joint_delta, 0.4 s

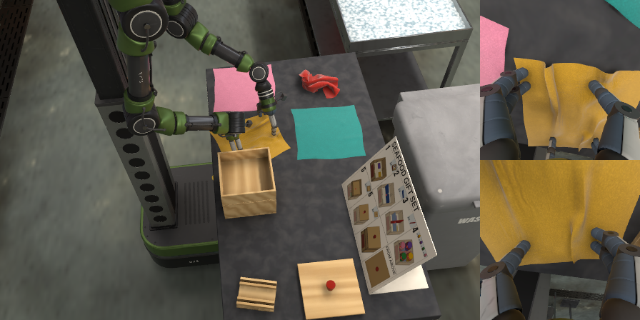R joints -14 -19 85 42 -73 72, 263 -104 16, 1 -1 -100, 29 -96 1, 95, tips 0 -56 146, 12 55 147, -12 56 147. L joints -26 2 65 41 -45 110, 414 1 16, 0 1 -100, 30 -95 -1, 92, tips 0 54 146, 12 -56 146, -12 -54 146. Torso joints 842. Base. Camera 300 -1272 1566, -1 58 -81, 99 -8 -7

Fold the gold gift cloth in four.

R492500500502505505505t500497500i500501500m500501500 L496503496500503502506t500503500i500499500m500497500 B500500500
